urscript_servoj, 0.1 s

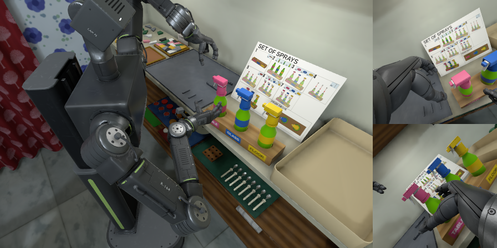R joints 44 24 -90 131 142 61 -14, 367 132 984, 20 98 0, 98 -20 0, 81, tips 13 -11 103, 18 89 104, 3 89 105, -10 90 102, -23 85 87. L joints 6 129 24 143 95 -68 111, 376 241 1121, 16 -20 -97, -77 -63 0, 55, tips 13 -5 105, 20 -73 105, 5 -73 105, -8 -34 56, -18 -32 50. Torso joints 682. Base. Camera 285 -564 1569, -1 70 -71, 100 -2 -4
servoj([0.7752, 0.4239, -1.5686, 2.2832, 2.4869, 1.0596, -0.2395]) # right
rq_move(0) # right
set_thumb([0.013, -0.011, 0.103]) # right
set_index([0.018, 0.089, 0.104]) # right
set_middle([0.003, 0.089, 0.105]) # right
set_ring([-0.010, 0.090, 0.102]) # right
set_little([-0.023, 0.085, 0.087]) # right
servoj([0.0962, 2.2480, 0.4184, 2.5002, 1.6606, -1.1915, 1.9438]) # left
rq_move(80) # left
set_thumb([0.013, -0.005, 0.105]) # left
set_index([0.020, -0.073, 0.105]) # left
set_middle([0.005, -0.073, 0.105]) # left
set_ring([-0.008, -0.034, 0.056]) # left
set_little([-0.018, -0.032, 0.050]) # left
set_torso([0.682])
set_base([0.000, 0.000, 0.0000])

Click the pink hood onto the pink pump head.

servoj([0.7750, 0.4235, -1.5681, 2.2819, 2.4868, 1.0598, -0.2389]) # right
set_index([0.018, 0.091, 0.104]) # right
set_little([-0.023, 0.087, 0.086]) # right
servoj([0.1460, 2.2526, 0.3761, 2.5078, 1.6792, -1.1851, 1.9170]) # left
rq_move(79) # left
set_thumb([0.013, -0.004, 0.105]) # left
set_ring([-0.008, -0.034, 0.055]) # left
set_base([0.000, 0.000, -0.0001])
